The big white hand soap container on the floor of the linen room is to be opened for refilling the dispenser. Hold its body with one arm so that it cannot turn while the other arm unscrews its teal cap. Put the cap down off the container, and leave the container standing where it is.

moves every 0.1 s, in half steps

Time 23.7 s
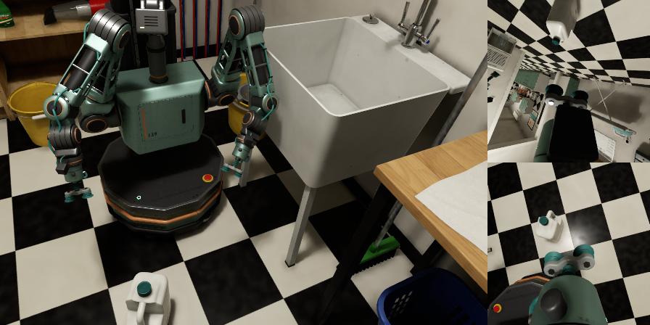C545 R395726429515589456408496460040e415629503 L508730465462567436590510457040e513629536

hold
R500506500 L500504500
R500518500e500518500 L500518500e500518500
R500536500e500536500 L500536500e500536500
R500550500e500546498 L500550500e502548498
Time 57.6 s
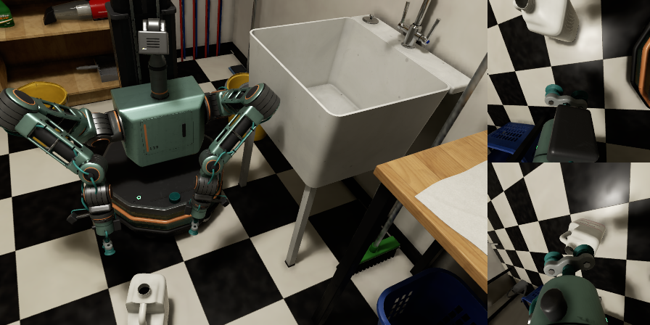C545 R415764410513588455458546578040e357667455 L476780446480595475498525597040e528678498

L418544614530466497500e438508470
L428542624527464493500e438510472
L441540628525464492500e434510473
L456536621522466488500e435512475
L470528609518470489500
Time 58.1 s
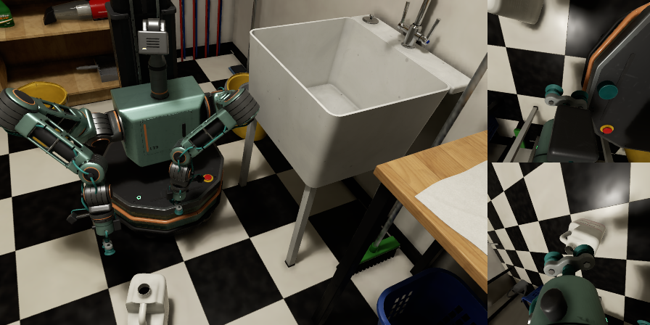C545 R415764410513588455458546578040e357667455 L459791478492599493468504595040e511680491

L481520589512474490500
L489514567508480490500e462506490
L495510543505488493500e476508492
L497504521504494497500
L499500506
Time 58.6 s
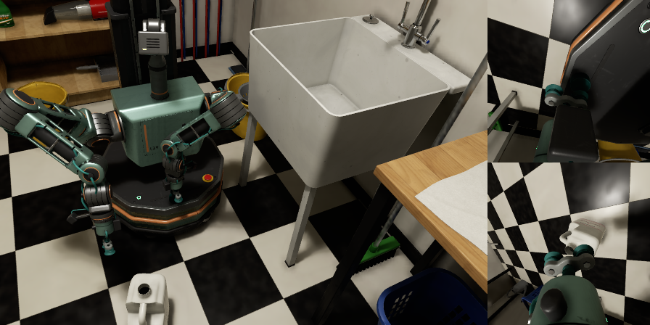C545 R415764410513588455458546578040e357667455 L456794493500600500454500589040e502681489

L500500500
hold
L500500500500500500460
L500506502
L503516506
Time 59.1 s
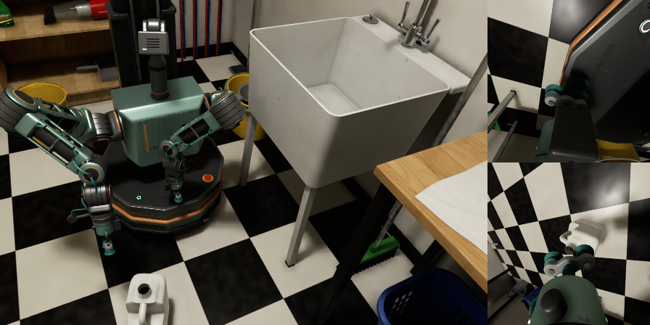C545 R415764410513588455458546578040e357667455 L457795494500600500454500589000e502682489

L503524506
L501526504
L500526500
L500522500
L502516500
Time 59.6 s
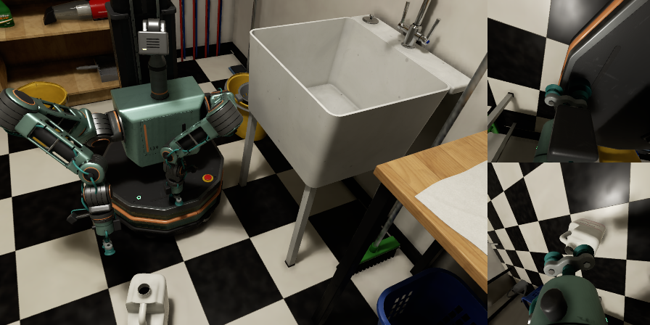C545 R415764410513588455458546578040e357667455 L457801494500600500454500589000e500687486

L500512500
L500508500
L500504500
L500502500
hold
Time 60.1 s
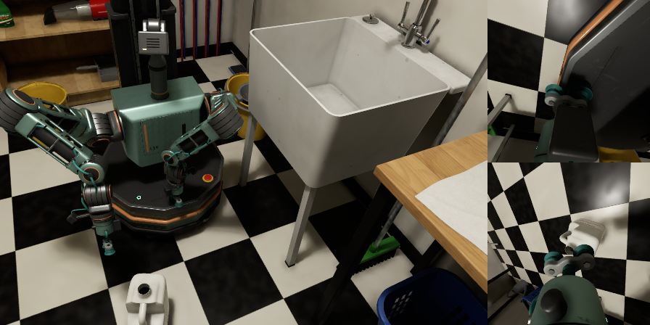C545 R415764410513588455458546578040e357667455 L457803495499600502454497589000e501689485

hold
R500500500500500498500
R502496498505500491500 L500494498
R501492496509502480500 L502488498
R503488491515502469500 L502478498
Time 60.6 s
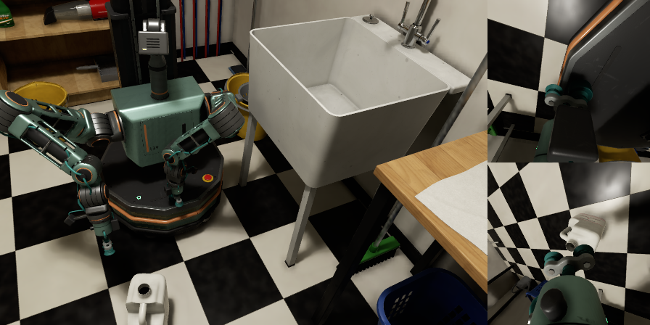C545 R416763410521589459463546581040e352669455 L457801494499600502454497589000e502688485

R504484489521502458500 L503470495
R504482489524502453500 L508460488
R504482489528502452500 L513456482
R504482489531502454500 L518458475
R504482489529502458500 L520464472
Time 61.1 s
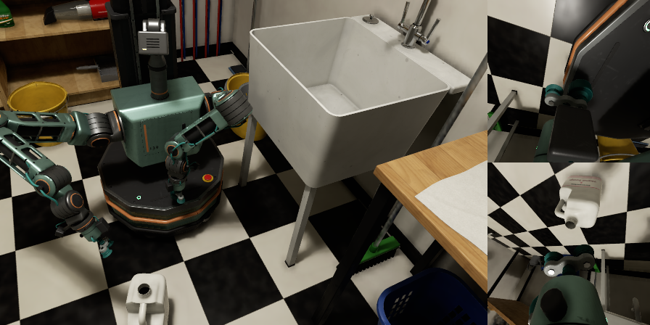C545 R417758407556580479482537591040e329686458 L460791490499600502454497589000e507680491

R505486491525500467500 L520474474
R503490493518500477500 L515486481
L508494490
R502498500503500495500 L504498497493500495500
L500500500491500495500e493500497
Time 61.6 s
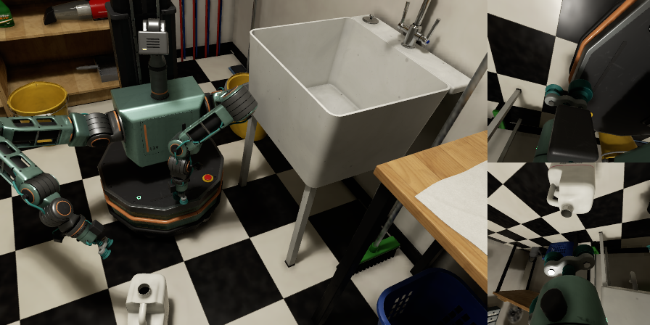C545 R417757406567573487487529595040e323694458 L463788487499600502454498589000e511677493

hold
R500500500
L502500498493500495500
L505498495493502495500
L518496485495506493500
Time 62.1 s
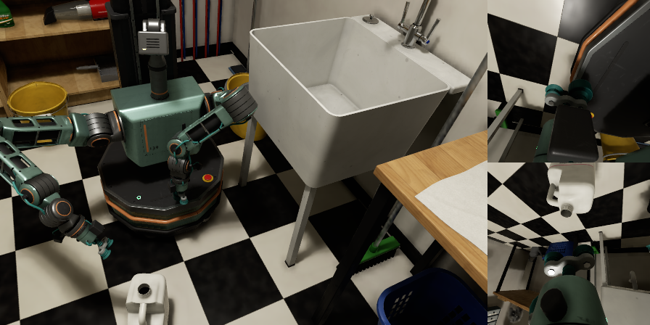C545 R417757406567573487487529595040e323695458 L463788486500600500455500589000e511678493

R500500500 L538492471498510488500
L559484455501514484500
L579472442502520477500
L598458434503524471500
L616438429502528467500
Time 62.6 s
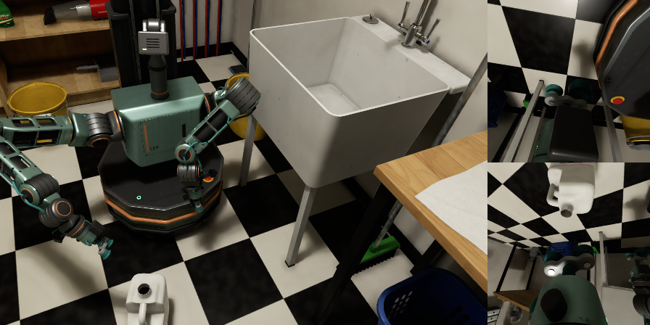C545 R417757406567573487487529595040e323695458 L483781472517598505471500596000e513673497

L632414428503528461500
L641388433503528457500
L641364445502524453500
L638342462500520451500
L627328482498514452500e437446568
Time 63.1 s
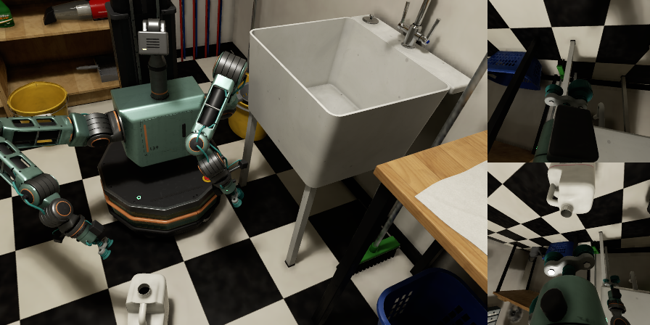C545 R417757406567573487487529595040e323695458 L518748458552586504491500600000e502658511

L612328501498510456500e444454564
L586346516499506462500e449466558
L563372522497504468500
L538412520496504478500
L520454513
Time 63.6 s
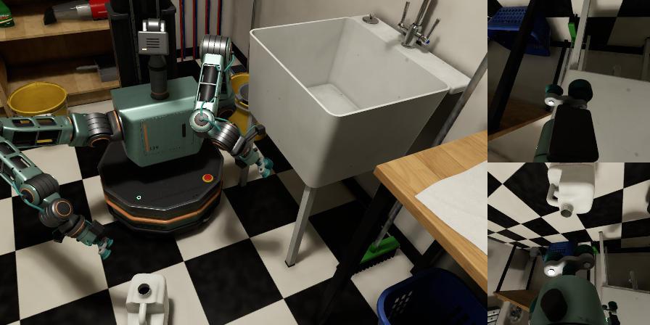C545 R417757406567573487487529595040e323695458 L536716461572570504493501600000e490650525

L507484503497504494500
L502498500
hold
L502500500496506501500
R500498500
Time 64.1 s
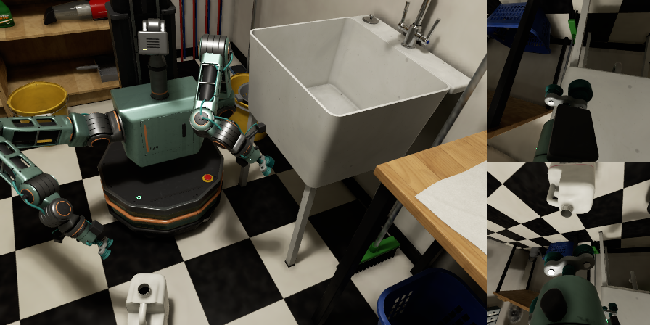C545 R417757406567573487487529595040e323695458 L536715461572569504494500600000e489650525

R500494500e498500498 L500494500496506501500e507492503
R500488500e498494498 L500488500496506501500e507484503
R500480500e500482498 L500480500e507478503
R500474500e500474500 L502474500e507472503
R500468500e500466500 L500466500e504464501
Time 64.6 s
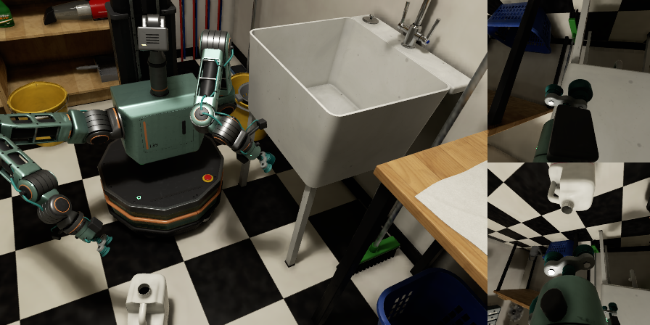C545 R417752406567573487487529595040e323691458 L536711461572569504494500600000e489646525

R500462500e500462498 L500460500e504458501
R500456500e500456500 L500456500e505454503
R500450500e500454502 L502450502e503454506
R500450502e500456502 L502450502e501456506
R500456502e500460500 L500454500e503458504
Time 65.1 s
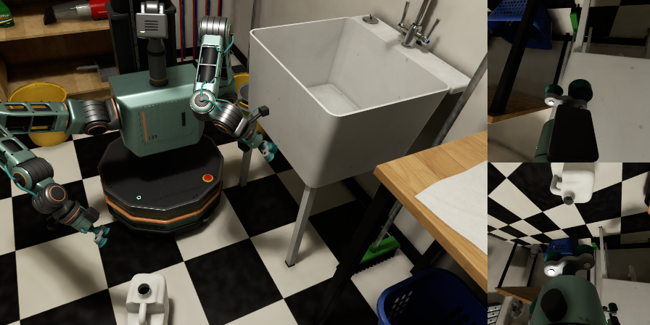C545 R417740406567573487487529595040e323680458 L536699461572569504494500600000e489635526

R502460500e500460500 L500460500e504458501
R502460500e500460498 L500460500e506458501
R500458500e500460500 L500460502e507458503
R500462500e500462500 L500460500e505458503
R500464500e500462498 L502462500e504458501
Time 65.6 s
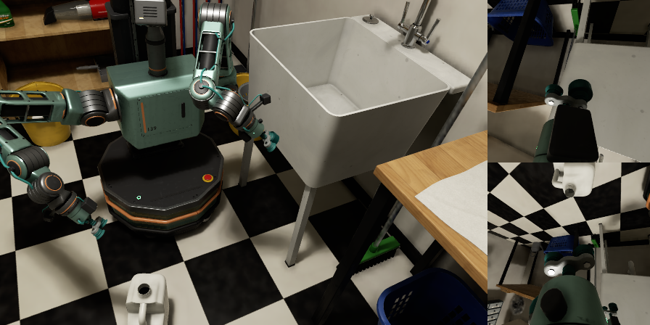C545 R417730406567573487487529595040e323670458 L536688461572569504494500600000e489625526

R500460500e500460500 L502460500e504456501
R500458500e500458500 L500460502e507456503
R500460500e500460500 L500460502e507458503
R500460500e500460500 L502460500e507458503
R500460500e500460500 L502460500e504458501
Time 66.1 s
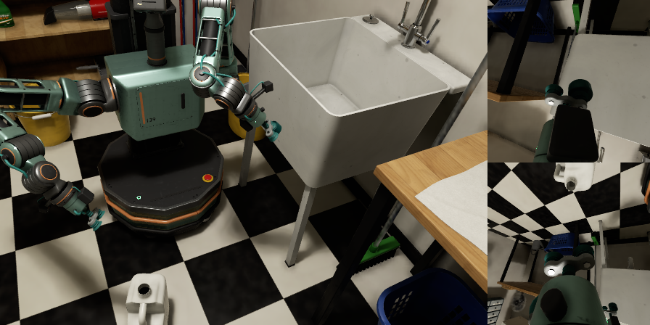C545 R417719406567573487487529595040e323660458 L536678461572569504494500600000e489615526

R502460502e500460500 L500460500e504458501
R502460500e500462500 L500458500e505458503
R500462500e500462498 L500462500e507458503
R500462500e500462500 L502462502e507458503
R500460500e500460500 L502460500e505458503
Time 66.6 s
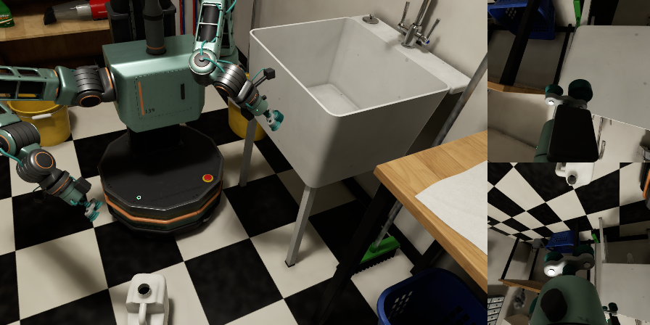C545 R417709406567573487487529595040e323649458 L536668461572569504494500600000e489604526

R500460500e500460500 L502458500e505458503
R500462500e500462498 L500462500e506458501
R500462502e500462498 L500462502e507458503
R500460502e500460500 L500460502e505458503
R500458500e500460500 L500458502e505458503
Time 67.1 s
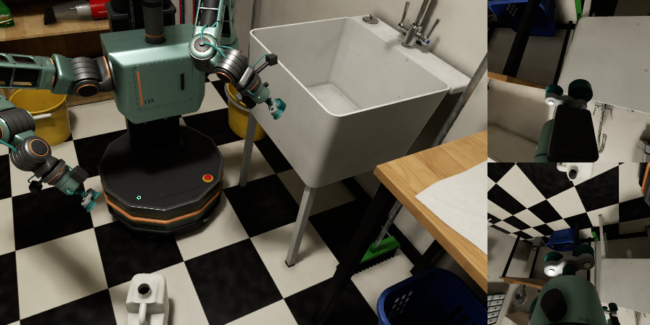C545 R417698406567573487487529595040e323639458 L536657461572569504494500600000e489594526

R502460500e500460500 L502458500e504458501
R502460500e500460498 L502460500e504458501
R500460500e500460500 L500462500e504458501
R500460500e500460500 L500460500e507458503
R500462502e500462500 L502460500e507458503
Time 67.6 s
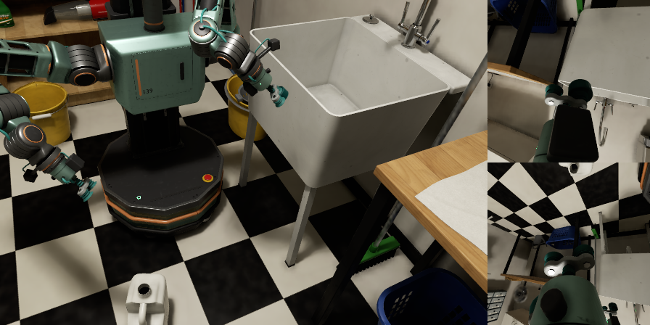C545 R417688406567573487487529595040e323629458 L536647461572569504494500600000e489584526

R500462500e500462498 L502462500e507458503
R500460500e500460500 L500460502e505458503
R502462500e500462500 L500460502e505458503
R502464502e500462498 L502462500e506458501
R500460500e500460500 L502460500e506458501
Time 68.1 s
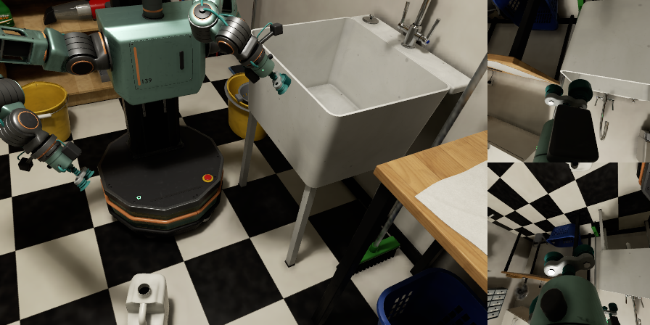C545 R417678406567573487487529595040e323619458 L536637461572569504494500600000e489573526

R500458500e500460500 L500460500e505458503
R500460500e500462500 L500460502e505458503
R500462502e500462498 L502460502e505458503
R500462500e500462500 L502460500e507458503
R502462500e500462498 L500462500e506458501
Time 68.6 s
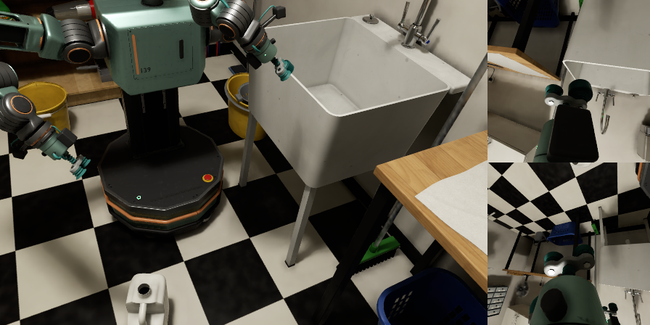C545 R417668406567573487487529595040e323608458 L536627461572569504494500600000e489563526

R502460500e500460498 L500462500e506458501
R500460500e500460500 L502460500e504456501
R500464500e500460500 L502462500e506458501
R500468502e500462498 L502468502e508458501
R500474502e499468496 L500476502e510464500
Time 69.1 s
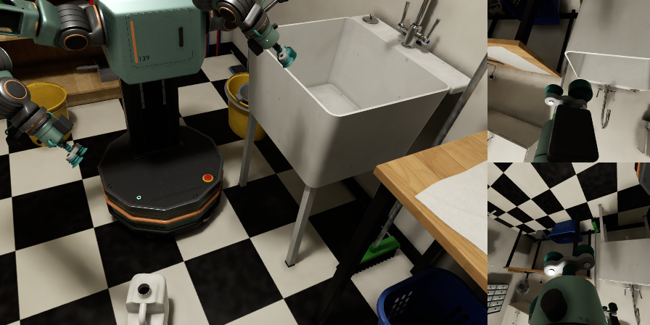C545 R417658406567573487487529595040e323598458 L536618461572569504494500600000e489553526

R502482500e500480498 L500482500e508474501
R502490500e500490498 L502488500e504486501
L502494500e505494503
Le505498503
hold
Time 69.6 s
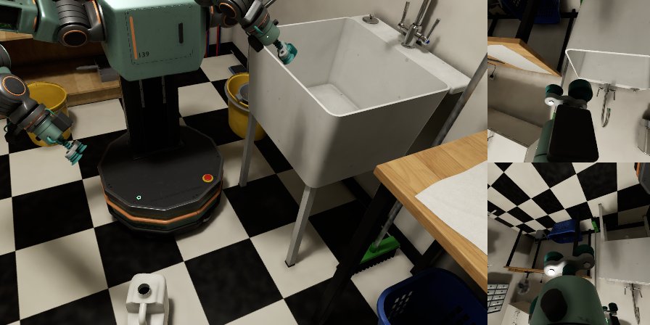C545 R417657406567573487487529595040e323595457 L536616461572569504494500600000e490550525

hold
hold
L502498500
L512500500494504503500
L533504504494500511500e523494506
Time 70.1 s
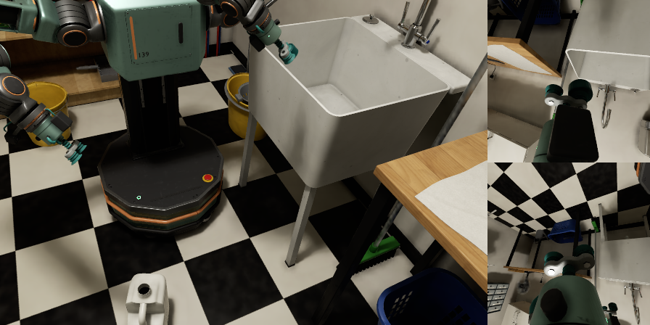C545 R417657406567573487487529595040e323595457 L538616461571570504494500600000e491549526

L561510512493496519500e536492510
L587516520490492526500e556490517
L607522530485490533500e575488526
L622530546484488539500e589490531
L628538561483486544500e596496538
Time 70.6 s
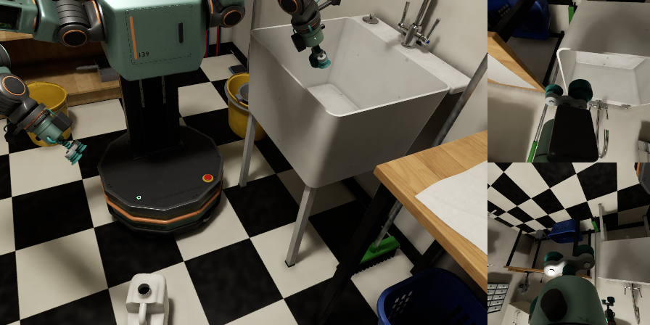C545 R417657406567573487487529595040e323595457 L563622469547588508480501598000e505548530

L629544575485480543500e599502542
L621550589485478543500e597506546
L606552595484482539500e590508551
L588554596483486533500e580510553
L570548589484488527500e567512549
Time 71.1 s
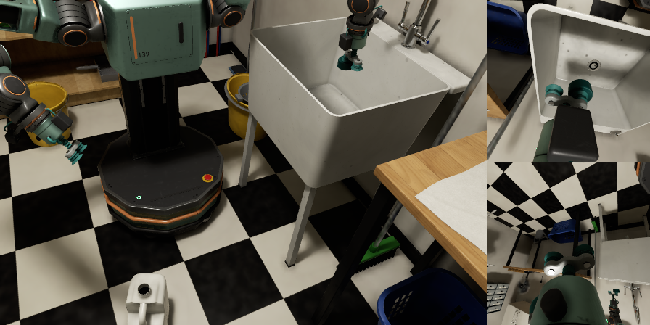C545 R417657406567573487487529595040e323595457 L591635492510599505462499593000e529550539

L549540575488490522500e552510542
L532528553488492514500e534508533
L518516531491496506500
L506504513494498501500
hold
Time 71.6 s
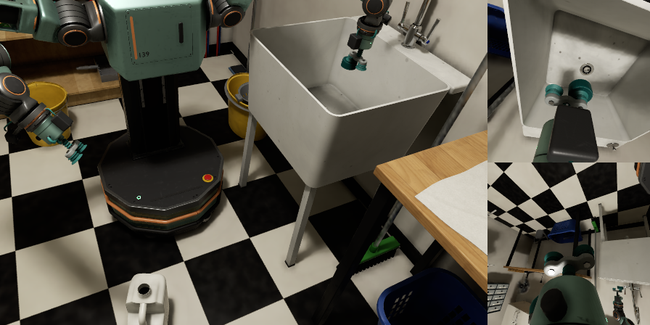C545 R417657406567573487487529595040e323595457 L597641502499600502458497590000e537553544

L500498498493500497500
L502500498491500495500
L502504500491500495500
L500518500489500494500
L502540498489500494500
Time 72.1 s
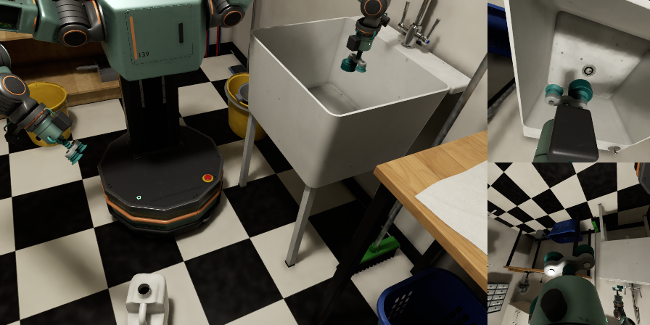C545 R417657406567573487487529595040e323595457 L597643502500600499457501591000e538553545

L502572498
L503598495493502495500
L505610495
R500500500 L503612495498500498500
L504614497
